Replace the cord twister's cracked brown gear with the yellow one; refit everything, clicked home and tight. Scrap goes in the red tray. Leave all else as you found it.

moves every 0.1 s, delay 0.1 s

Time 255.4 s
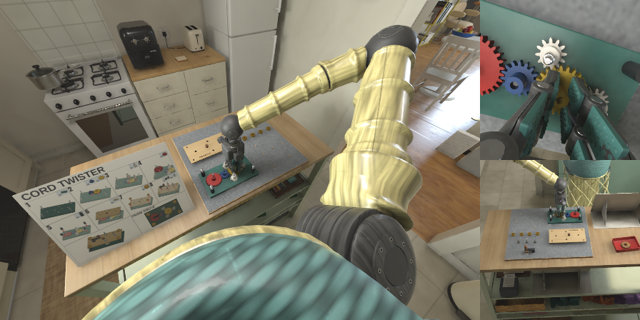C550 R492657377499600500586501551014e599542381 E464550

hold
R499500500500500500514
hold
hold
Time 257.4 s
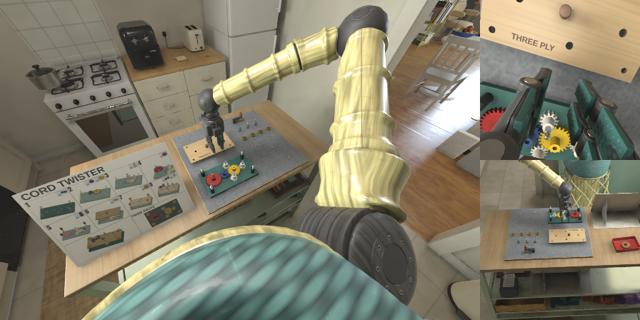C550 R469645402500600499587501550032e578534387 E464550

R468508533e466506510
R474506527501501501500e473505507
R482505519e481503504
R491502510e491502502
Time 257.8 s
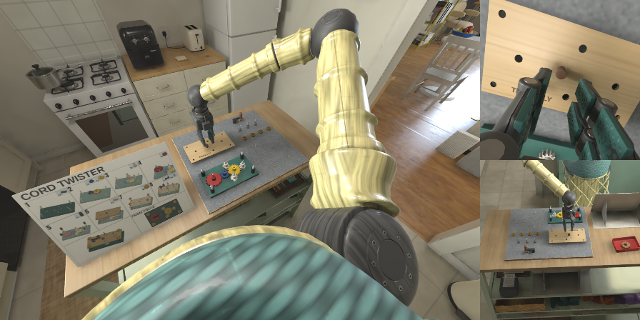C550 R457649415500600499587501549032e563536392 E464550

Re498502501
hold
hold
R499506500
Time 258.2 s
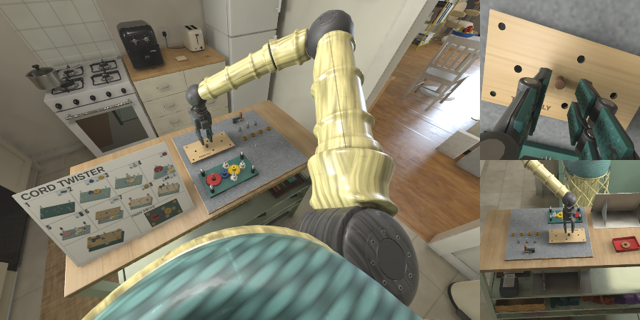C550 R456649417499600500587501549032e561536392 E464550

R499513500
R499517500
R500517500
R500514499e496509503
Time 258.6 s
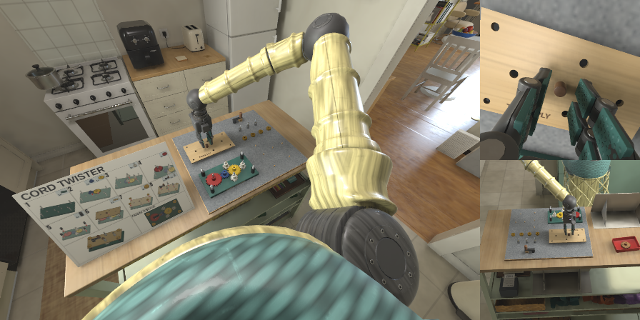C550 R455655417499600500587501549032e559538393 E464550

R500510499
R500505500
hold
hold
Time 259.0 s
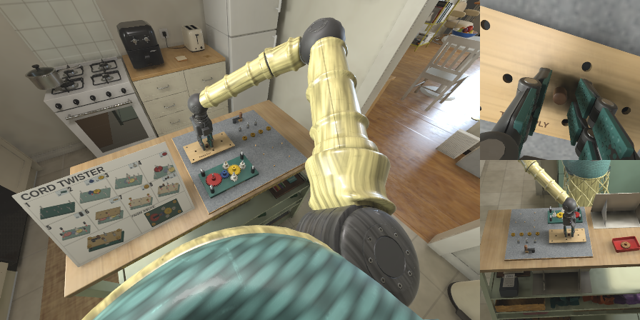C550 R456659417499600500587501549032e558541394 E464550

R500500499500500500468
hold
hold
hold
hold
